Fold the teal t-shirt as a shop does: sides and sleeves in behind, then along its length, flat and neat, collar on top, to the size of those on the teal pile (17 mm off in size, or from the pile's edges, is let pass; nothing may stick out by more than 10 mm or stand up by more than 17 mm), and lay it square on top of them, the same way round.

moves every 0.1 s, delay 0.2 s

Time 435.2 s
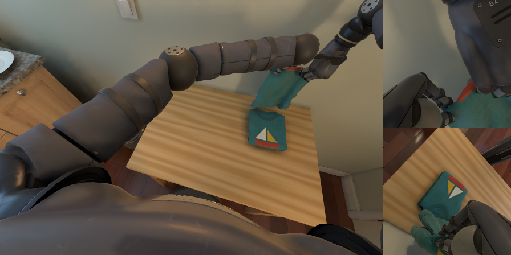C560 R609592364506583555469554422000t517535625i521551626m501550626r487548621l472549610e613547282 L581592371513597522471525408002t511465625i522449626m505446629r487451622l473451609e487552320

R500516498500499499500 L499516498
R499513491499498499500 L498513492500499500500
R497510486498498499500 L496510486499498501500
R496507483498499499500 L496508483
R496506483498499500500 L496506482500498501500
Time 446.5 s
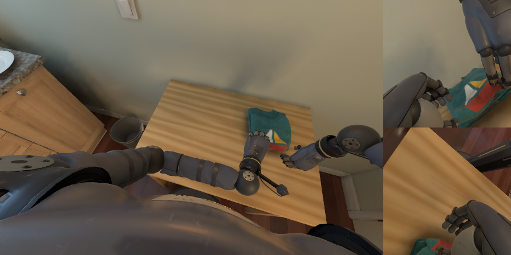C560 R598634299512582557453555431031t515524624i521570625m504570625r488570621l472572609e634554224 L564634309532582547463556426030t515476625i521431625m504430625r488430621l472428609e461617288

R510484510490514501500 L496483510496505504500e497487521
R510485512490514501500 L496485510497505504500e497490516
R508486512490513500500e498500521 L497487510497504504500e498491514
R506489511490513500500 L498490510497504505500e500491512
R505491512491514501500 L500491509497505505500
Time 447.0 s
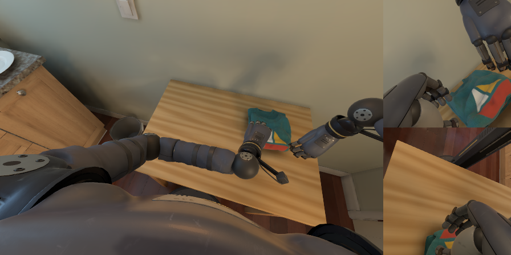C560 R604625303523590536435542436031t515524624i521570625m504570625r488570621l472572609e633556233 L562625313529588539451548427030t515476625i521431625m504430625r488430621l472428609e459612298

R503495511495514503500 L501494508497505504500
R503497510499514505500 L502496509498505503500
R503497509501515506500 L502497508499505503500
R503497510501515507500 L502497508499505503500
R503497510501515507500 L502497509499505503500
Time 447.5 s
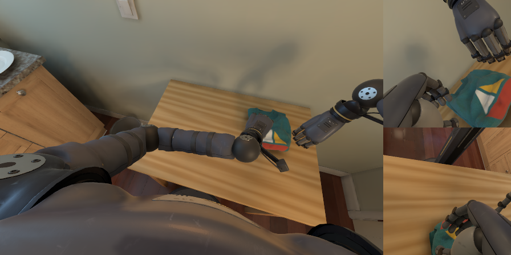C560 R607621308525595518419531450031t515524624i521570625m504570625r488570621l472572609e632557241 L562621318525592532442540430030t515476625i521431625m504430625r488430621l472428609e458607303

R503497511502514507500 L502498510499505503500
R503497511502514506500 L502497510499505503500
R503498511501515506500 L502497510498504503500
R503498511501515507500 L502497510498505503500
R503498511501515507500 L502498510499505503500
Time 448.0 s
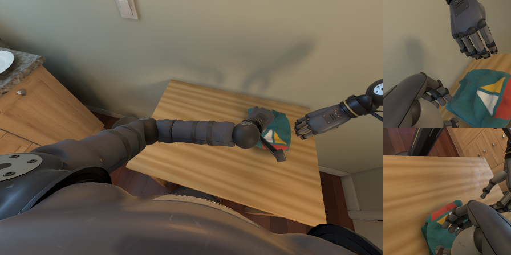C560 R608620313518597515406521472031t515524624i521570625m504570625r488570621l472572609e632557240 L563620322523593528434536434030t515476625i521431625m504430625r488430621l472428609e458603308

R503498511501515507500 L502498511499505503500
R503498511501514507500 L502498511499505503500
R503498511501514506500 L502498511499505503500
R503499511501515506500 L503498512499505503500e500488510
R503499511502515507500 L503498512499505503500e501488510
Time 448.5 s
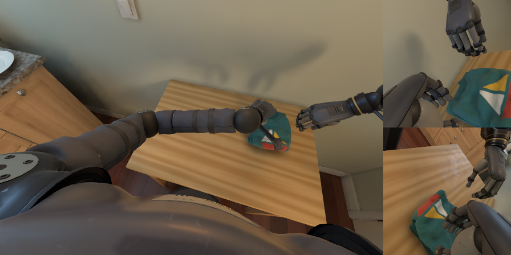C560 R610619320508599512400508502031t515524624i521570625m504570625r488570621l472572609e632558240 L564619328519595524425530440030t515476625i521431625m504430625r488430621l472428609e458599312

R504499512502515507500 L503499512499505503500e501489508
R503499512501515507500 L503499512498505503500e502490507
R503498512501514507500 L503499513498504503500e502490507
R503499512501514506500 L503499513499505503500
R503500512501515506500 L503499513499505503500
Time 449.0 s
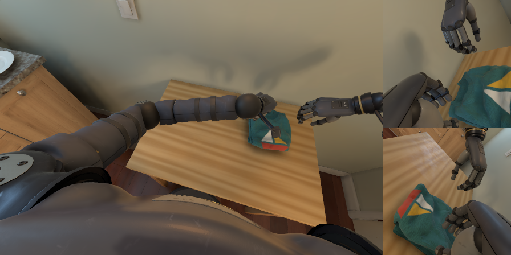C560 R611618326499599513405495530031t515524624i521570625m504570625r488570621l472572609e632559239 L565618335515597520419523447030t515476625i521431625m504430625r488430621l472428609e459593317

R503500512501515507500 L503499513499505503500
R504499511501514506500 L503499512499504502500
R502499508501508504500e500498499 L502499508499503501500
R500500503501503501500
hold
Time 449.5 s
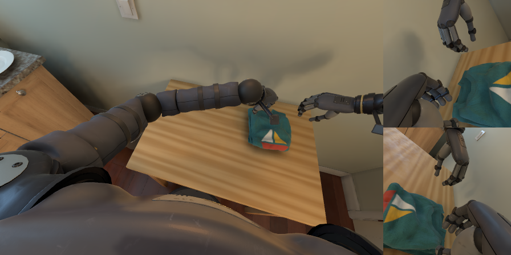C560 R612618332492598516416485552031t515524624i521570625m504570625r488570621l472572609e632560238 L567618341512598517413518453030t515476625i521431625m504430625r488430621l472428609e461587320

hold
hold
hold
Lt500501500i500498501m500501500
Lt500508501i499489502m500509494r500505498l501501500
Lt500521502i497477502m501522478r501518486l503514495
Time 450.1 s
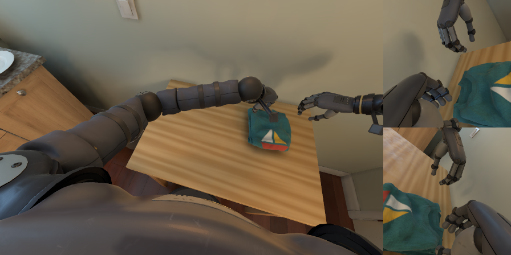C560 R613618334491598517419483556031t515524624i521570625m504570625r488570621l472572609e632560238 L567618342511598516412517455030t515476625i521431625m504430625r488430621l472428609e461587320

Lt500530499i495471498m502521463r502529467l507530479
Lt501527497i496477496m503512462r501521457l506529462
Lm501503475r501509463l504514462
Lt500507498m500503491
Lm500501495l500500491
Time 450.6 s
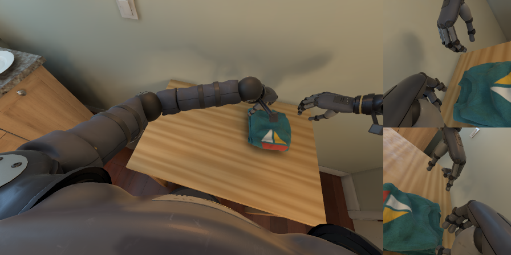C560 R613618334491598517419483556031t515524624i521570625m504570625r488570621l472572609e632560238 L567618342511598516413517455063t515505625i516399625m506455587r489459587l479459586e461587320

Ll500500498
Rt500499501i500502501m500499500 Lm500500498r500500499l500500498
Rt500492502i499510503m500492496r500495498l500499500
Rt500479502i497523502m501481479r501479485l503486496 Ll501500498
Rt500471499i495528498m502476461r502473468l507470479 Ll501500498
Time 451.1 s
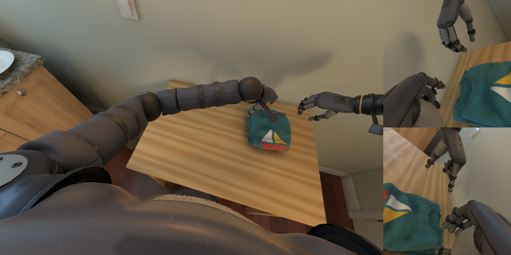C560 R613618334491598517419483556031t515524624i521570625m504569625r488570621l472572609e632560238 L567618342511598516413517455072t515512623i516395624m506456574r490460567l478461563e461587320

Rt500473497i495523496m502485460r502478455l506470461
Rm501495477r501493465l503486461
Rm500498491r501499481l500498475 Ll500500499
Rm500500495l501500492
Rr500500498l501500498
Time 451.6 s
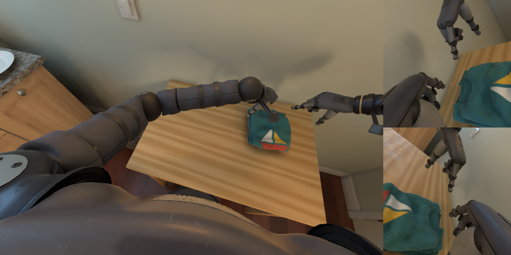C560 R613618334491598517419483556070t515489624i515604624m506543579r490539574l479538571e632560238 L567618342511598516413517455072t515512623i516395624m506457575r490460566l479461560e461587320

R499500501r500500498l500500498 L498500501 B500500499
R498500502500499500500 L497500502500499500500 B500500497
R497500503 L497500502 B500500493
R496499504500499500500l500500499 L496500502500499500500 B500500489
R495500505500499500500r500501500 L495500503500499500500 B500500486
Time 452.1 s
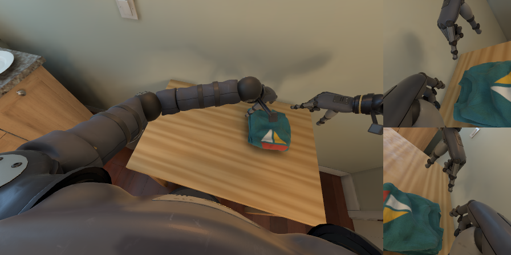C560 R612618334491598517419483556072t515488623i515605624m506543574r490540566l479539561e632560239 L567618343511598516413517454072t515512623i516395624m506457575r490460566l479461560e460587320

R493500507500498500500 L493500504500498500500 B500500483
R491500509500498500500 L490500506500497500500 B500500481
R488500512500497500500 L487500507500497500500 B500500479
R486500513500497500500 L484500508500497500500 B500500478
R484499515500496500500 L483500508500496500500 B500500478
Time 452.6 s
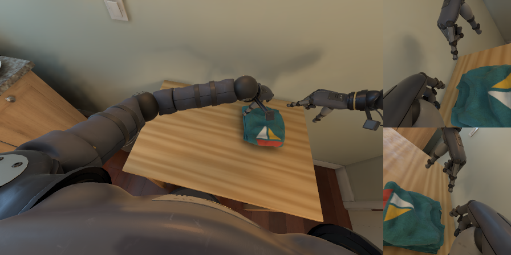C560 R610618337490598517417483554072t515488623i515605624m506543574r490540566l479539560e631561241 L564618344511598516414517452072t515512623i516395624m506457575r490460566l479461560e458588321

R483499516500496500500 L482500509500496500500 B500500478
R482500516500496500500 L482500509500496500500 B500500479
R482500515500496500500 L482499509500496500500 B500500480
R482500514500496500500e494500518 L482499508500496500500e486498503 B500500482
R483499514500496500500 L483500507500496501500 B500500484
